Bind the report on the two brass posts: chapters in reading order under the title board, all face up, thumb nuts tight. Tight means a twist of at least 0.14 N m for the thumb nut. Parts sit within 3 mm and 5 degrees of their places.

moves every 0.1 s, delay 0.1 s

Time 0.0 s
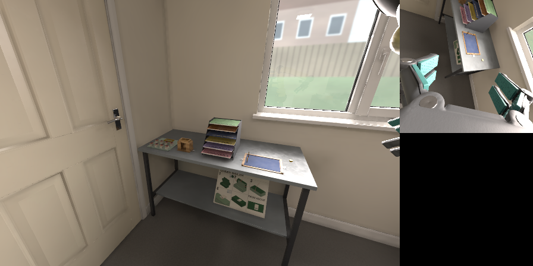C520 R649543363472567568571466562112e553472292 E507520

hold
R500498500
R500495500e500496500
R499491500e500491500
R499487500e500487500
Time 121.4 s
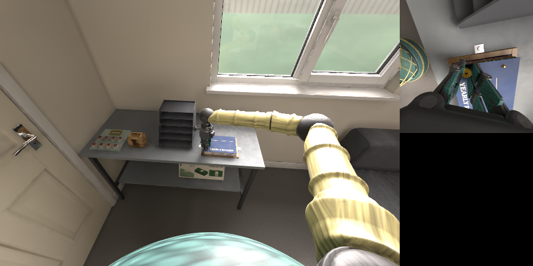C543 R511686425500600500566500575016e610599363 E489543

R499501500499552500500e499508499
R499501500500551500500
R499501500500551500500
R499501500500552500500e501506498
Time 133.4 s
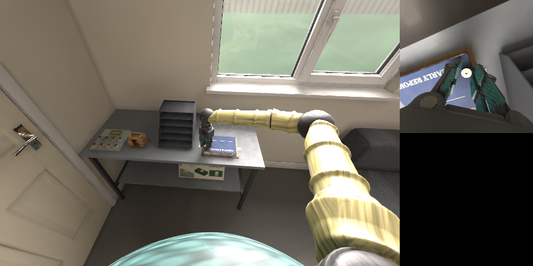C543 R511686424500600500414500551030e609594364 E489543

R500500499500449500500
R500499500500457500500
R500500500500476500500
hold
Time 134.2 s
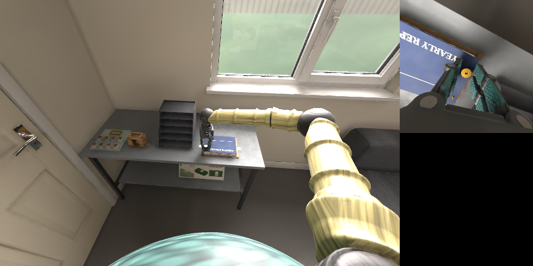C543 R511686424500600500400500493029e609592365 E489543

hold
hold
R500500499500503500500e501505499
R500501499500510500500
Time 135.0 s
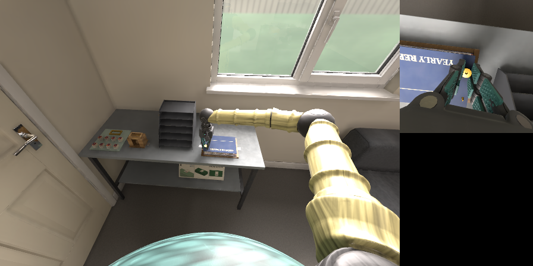C543 R511686424501600501410500543017e609594364 E489543

R499501500500552501500
R499501499500552500500e501504499
R499501500500552500500
R499501500500552500500e500506499
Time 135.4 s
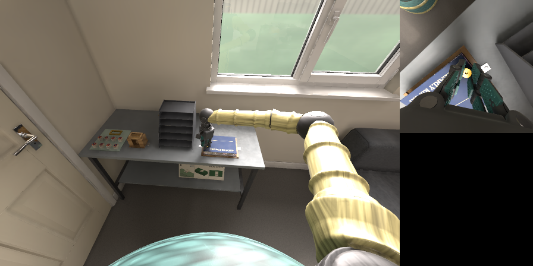C543 R511686424500600500466500594017e609595364 E489543

R499501500500552500500
R499501500500552500500
R499501500500552500500e501508498
R499501500500552500500
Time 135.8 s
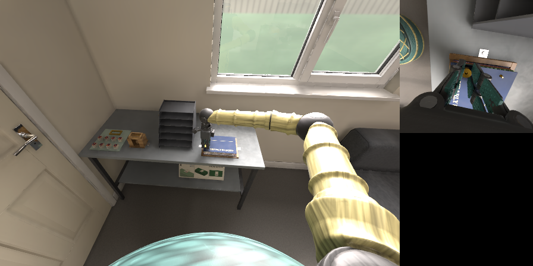C543 R511686425501600500541500591017e609598364 E489543

R499501499500552501500
R499501500500552501500e502506498
R499501500500553500500
R499501500500553500500e501507498
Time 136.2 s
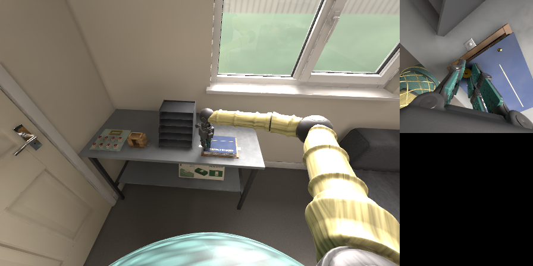C543 R511686425500600500593500537017e610599363 E489543

R499501500500553500500
R499501500500553500500
R499501500500552500500e500508498
R499501500500552500500
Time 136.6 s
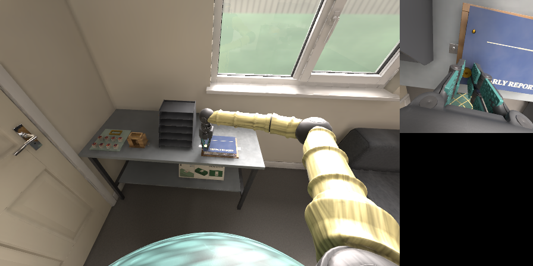C543 R511686425500600500592500461017e610602362 E489543

R499501500500553500500
R499501500500553500500e500508498
R499501500500554500500
R499501500500547500500
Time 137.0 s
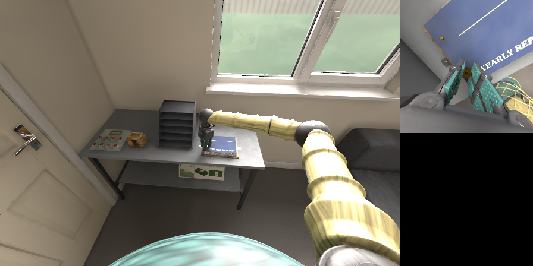C543 R511686425500600500539500408017e610605361 E489543

R499501500500527500500
R498501500500511501500
hold
hold
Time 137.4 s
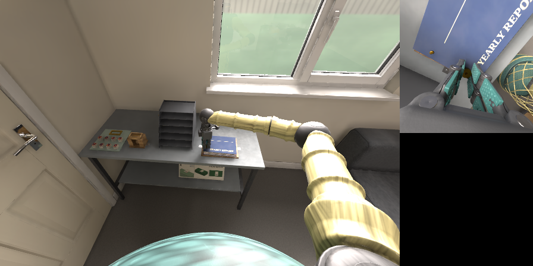C543 R511686425500600500515500401017e610606361 E489543

R498501500500514500500e499506499
R498501500500525500500
R498501500500519500500
hold
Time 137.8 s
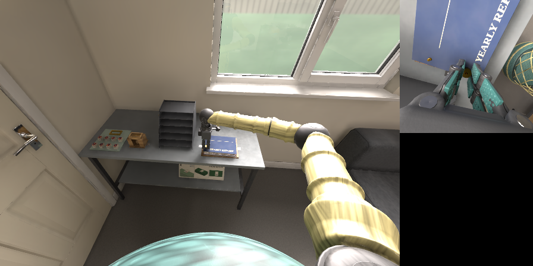C543 R511686424501600500491500400017e610607361 E489543

hold
R498500500500501501500
hold
R498500500500500501525
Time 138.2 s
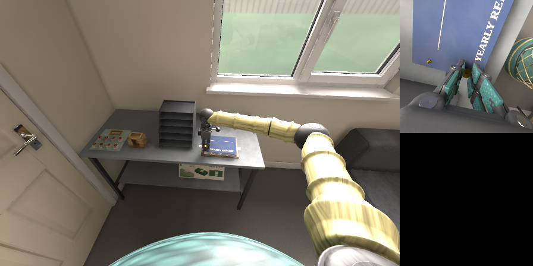C543 R511686424500600500489500401017e610607361 E489543

hold
hold
hold
R501498500
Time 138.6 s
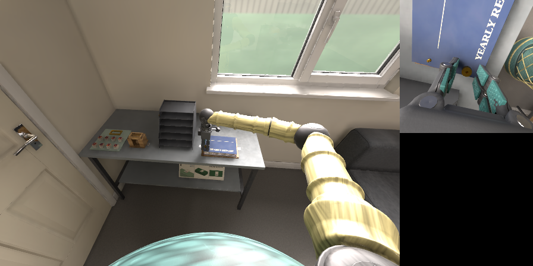C543 R510686424500600500489500401042e610607361 E489543

R500490500501495500500
R500480500502490500500
R500472500503487500500
R500468501505485500500
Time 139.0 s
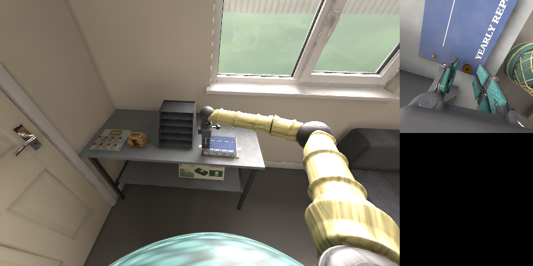C543 R511681425500600502499502400042e611605361 E489543

R499467501508484500500e510486498
R500468502509484500500e512488496
R501469503509485500500
R500467504509485499500
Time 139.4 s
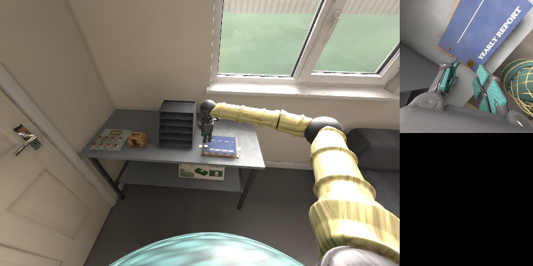C543 R511665426497599515525515404042e617597360 E489543

R500467503508484498500
R500466504508484498500
R501467504507484498500
R501467505507484497500e508486497
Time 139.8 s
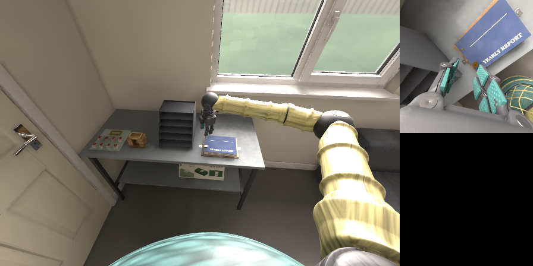C543 R511650427495596526548525416042e621589359 E489543

R502467507508485496500e507488497
R501467508508485496500
R502467510508485496500
R502468510508485495500
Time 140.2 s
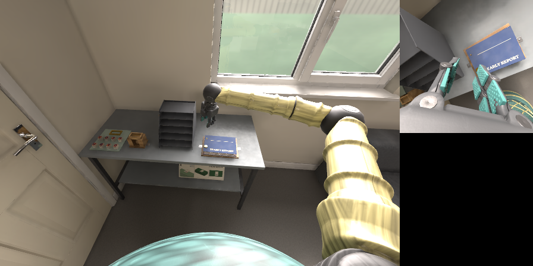C543 R512636431494593536567531433042e624583357 E489543

R503469512508485495500
R504469515508485495500
R505471518509485494500
R506474521509486494500
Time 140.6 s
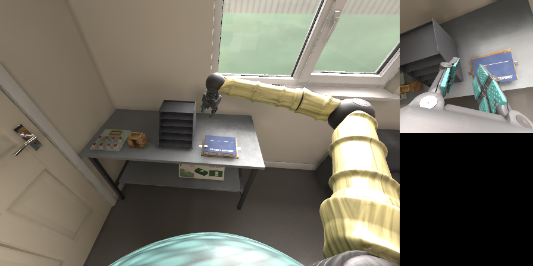C543 R514623437492588546583532454042e625576356 E489543

R507479524509486493500e503494498
R507484526508486493500
R507490525507489494500
R505494521506491495500
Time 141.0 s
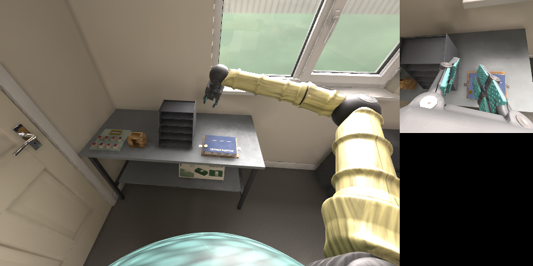C543 R517615448490584554593527475042e626572356 E489543

R502498511504495497500
R500499503
hold
hold
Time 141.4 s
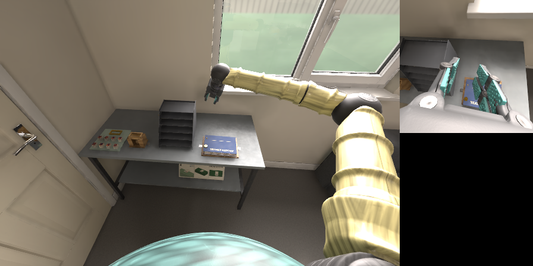C543 R518615451490582557595525480042e626572356 E489543

hold
hold
B503500502
B511500507
B521500515
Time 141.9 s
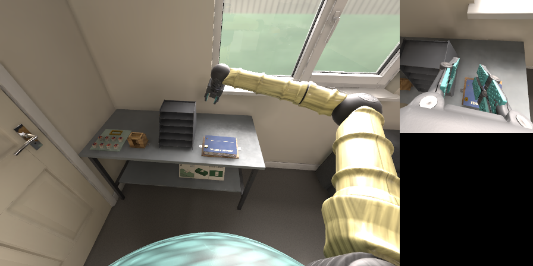C542 R518614452490582557595526480042e626572357 E489543

B531501523
R497502502 B541501530
B549501534
B555502539
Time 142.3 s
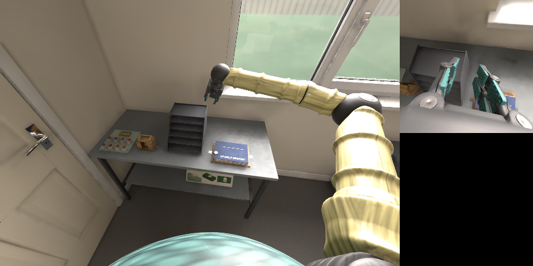C543 R517614451490582557595526480042e626572356 E489543

R499501501 B559502543
B560502542
B560502543
B557502541
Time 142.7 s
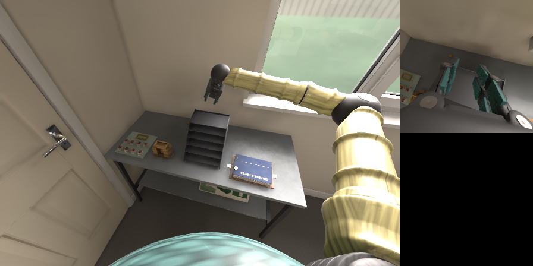C543 R517615451490582556595525480042e625572356 E489543

B552502537
B545502532
B537501525
B526501517
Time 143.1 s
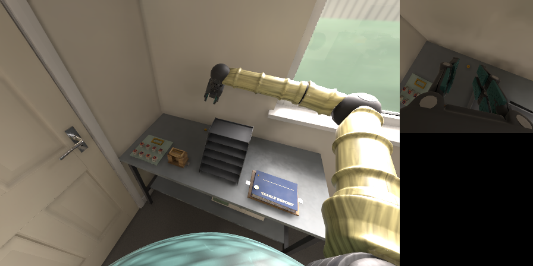C543 R517615451490582556595525480042e626572355 E489543

R503497497 B515501510
hold
hold
hold
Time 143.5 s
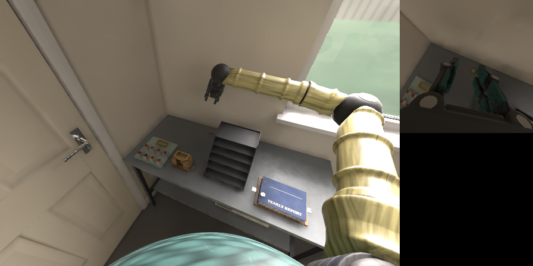C543 R518615451490582557595525480042e626572356 E489543

hold
hold
hold
hold
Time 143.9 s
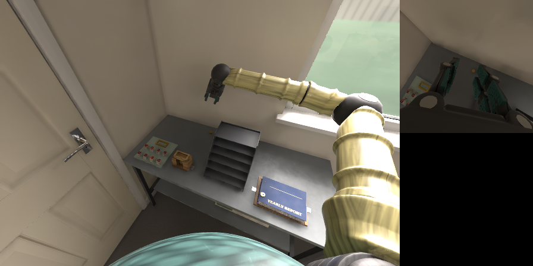C543 R518615451490582557595525480042e626572356 E489543

hold
hold
R499500500
R500495500500499499500
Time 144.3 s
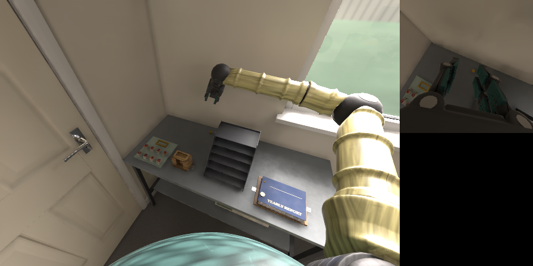C543 R518615451490582557595525480042e626572356 E489543

R500487500500497498500
R500483505501494496500
R501484513501493495500
R502491521501492495500
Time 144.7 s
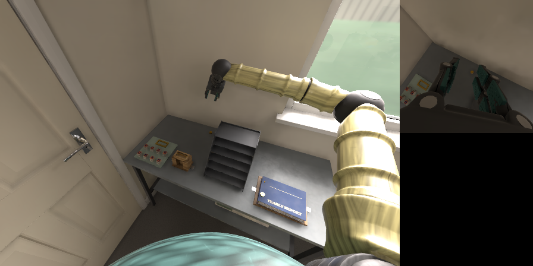C543 R518609454490582556597520487042e625569357 E489543

R503499529501492494500
R503507530501491494500
R502516523502491494500
R502527514502491493500e496512503
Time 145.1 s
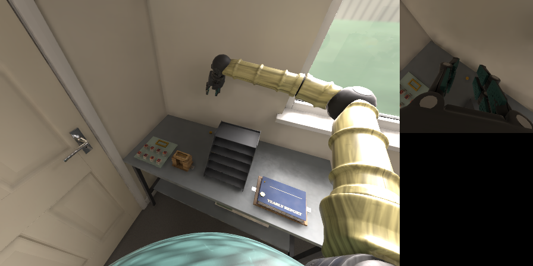C543 R520612466490582556599512500042e620569359 E489543

R502538507502489492500e498517502
R501548503501488491500
R500552501500487491500
R500552499499486491500
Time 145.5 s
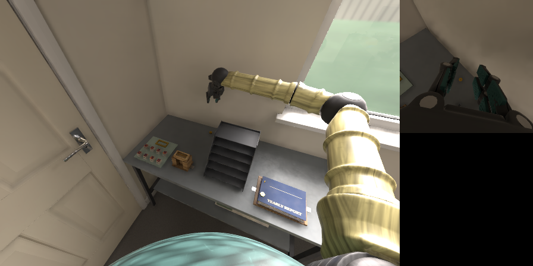C543 R520631468491583555598499518042e618575360 E489543

R501552498498486491500
R501549498496487491500e492518504
R500543499492488492500
R500538498489489493500
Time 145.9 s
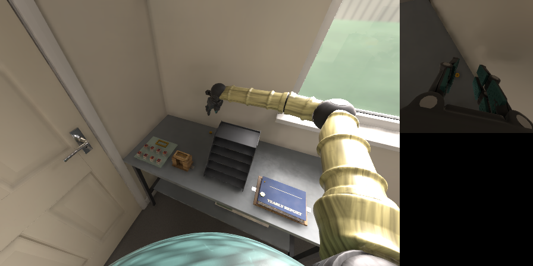C543 R521653467492588547592488538042e615582362 E489543

R500532498487490493500
R501531497486491493500
R499530498486491494500
R500531498486491495500
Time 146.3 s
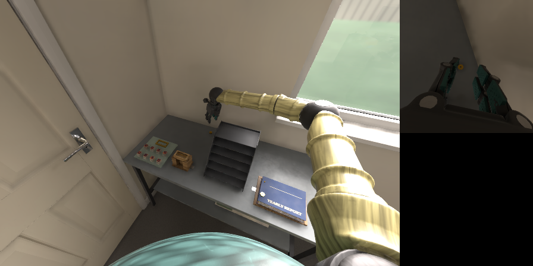C543 R521667467495596528584489553042e605586367 E489543

R500530499486491496500
R500531498486491496500
R499533498487491496500
R499530499490492497500
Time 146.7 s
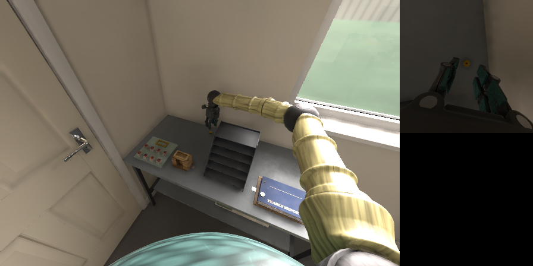C543 R521681466499600507575497566042e593592371 E489543

R500524499494495498500e482518503
R500515500497499499500
R500509499499500500500
hold
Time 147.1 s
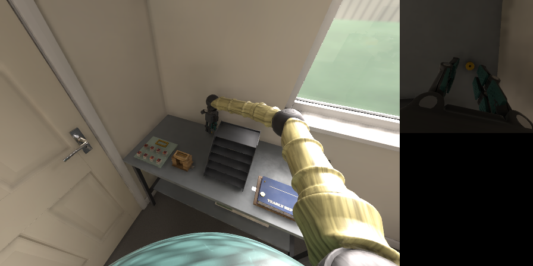C543 R521688466500600500572500569042e587598371 E489543

R500500500
hold
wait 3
R501499499
hold
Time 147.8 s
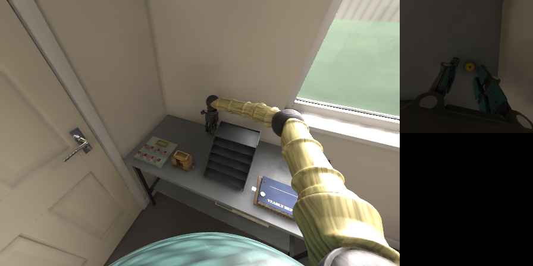C543 R521689466500600500572500569042e588598371 E489543

R500500499
hold
hold
R499503503
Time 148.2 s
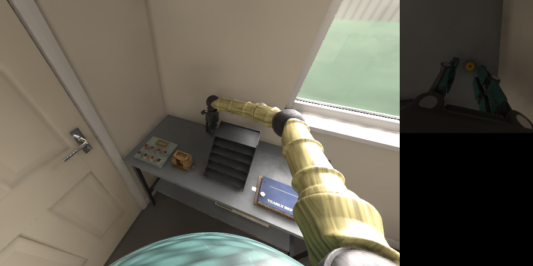C543 R522689466500600500572500569042e588598371 E489543

R499508506
R500511506
R500512504
R500510502
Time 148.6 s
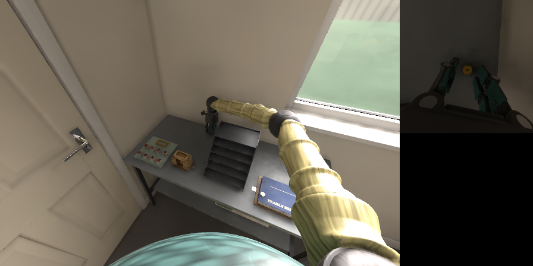C543 R522693468500600500572500569042e584600372 E489543

R499508500
R500505500
hold
hold
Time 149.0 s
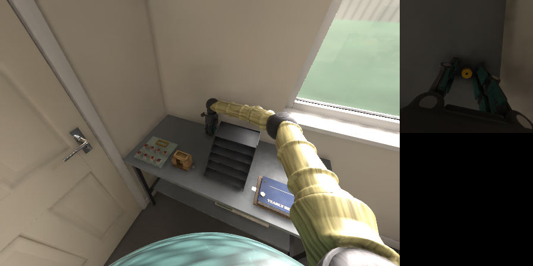C543 R521696469500600500572500569042e583602372 E489543

hold
R500499500500500500460
R500499500500500500460
R499499500500500500464
hold
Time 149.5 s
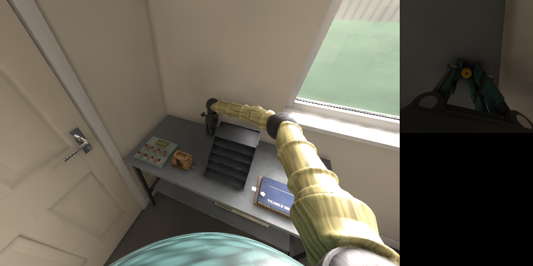C543 R522696469500600500572500569018e583602372 E489543

hold
hold
R500494500500498500500
R500484500501495500500
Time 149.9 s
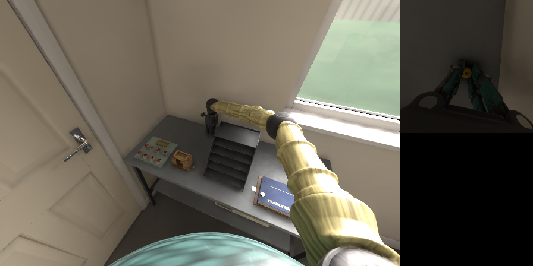C543 R521695469500600500572500569017e583602372 E489543

R500471501502491500500
R500459501503487499500
R500452501505485499500
R500450501507484499500
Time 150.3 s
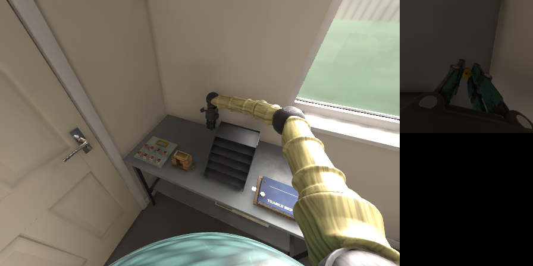C543 R522679469500600506558495581017e590592372 E489543

R501451500508484499500
R502452499509485498500
R504453497509485497500e525477492
R504454494509485497500e526478491
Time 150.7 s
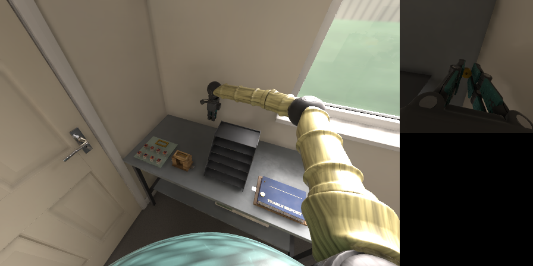C543 R522658469501598519537482591017e601580369 E489543

R507455491510485497500e529478489
R509457487509485496500
R512459483509486495500
R515465477509486494500
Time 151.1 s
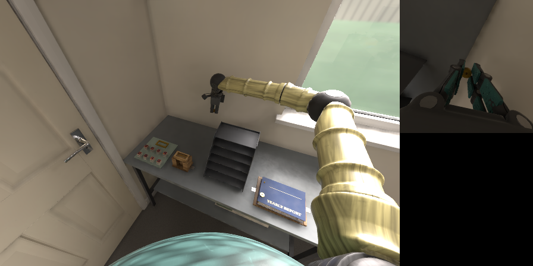C543 R526641463501594534515466593017e614572363 E489543

R517468474509486494500
R519472470509486494500e537490476
R521477467509486493500
R524481465508486492500
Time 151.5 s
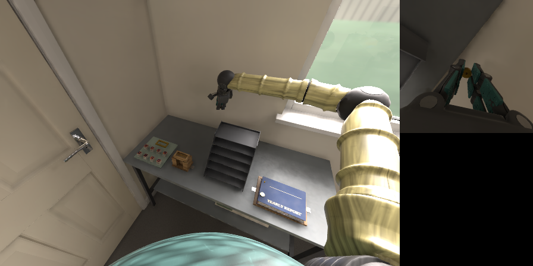C543 R535627451501588548491453588017e631565352 E489543

R525483462506485492500
R527487458503485491500
R528490456501485490500e537499465
R528493456499485490500e534502465
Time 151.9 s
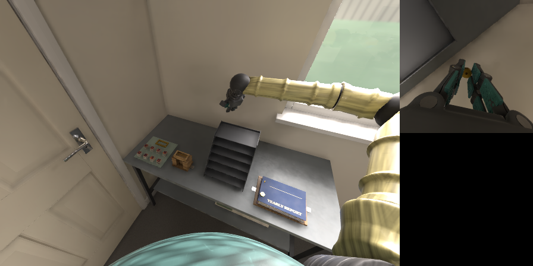C543 R546621433500584554465449579017e647563338 E489543

R529496456497485491500e533502463
R529498455497485490500e532505462
R529499455497485490500
R529502455496485491500
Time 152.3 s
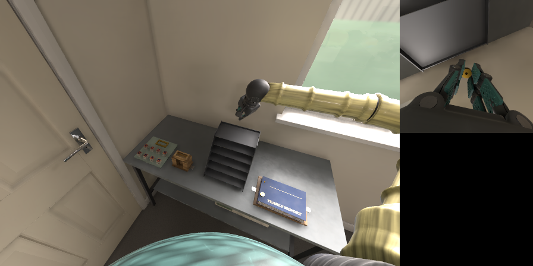C543 R559620413500585552441458569017e661565321 E489543

R528504456494485491500
R527506457493485491500
R526509459492485492500
R525511461491485493500
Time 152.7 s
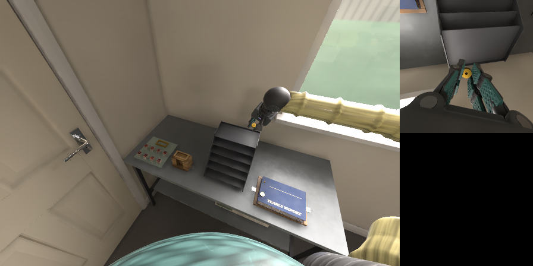C543 R571623395500589545422472556017e671569303 E489543

R524514462489486494500
R524517464489486494500
R522521466489485494500
R520526468489485495500
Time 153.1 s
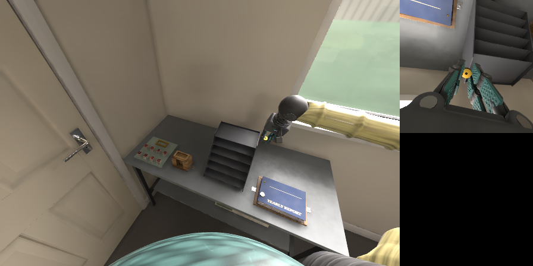C543 R580629381500594533411484543017e676572292 E489543

R518532472489485496500
R515537476490485496500
R512542480490485496500
R508544485490485497500
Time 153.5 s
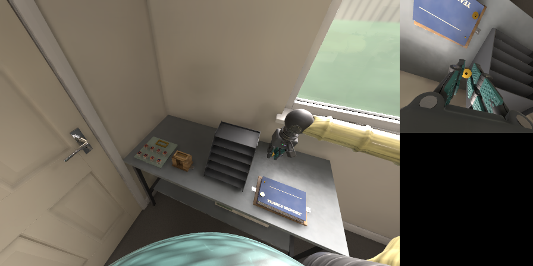C543 R588646368500599517402497520017e680577282 E489543

R505546490490485498500
R503549494491485499500
R502549496493487499500
R501545497495491499500
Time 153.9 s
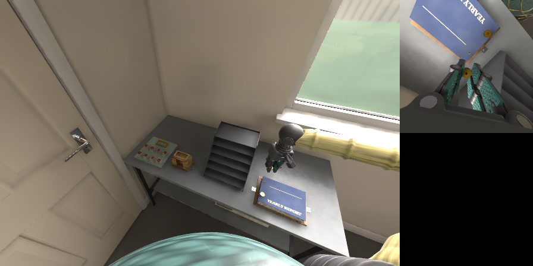C543 R590667365500600503400500498017e678578288 E489543

R500537499497495500500e494504514
R499526499e496505509
R500515499e498504504
R500507500500500500500
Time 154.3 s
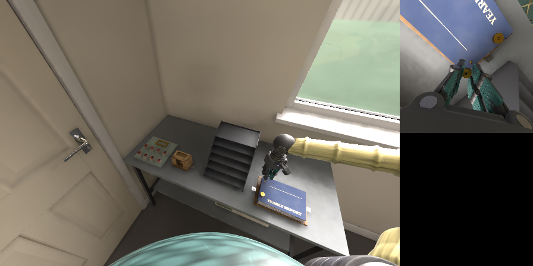C543 R590679365500600500400500494017e676579293 E489543

hold
R499500500
hold
hold
R497502494
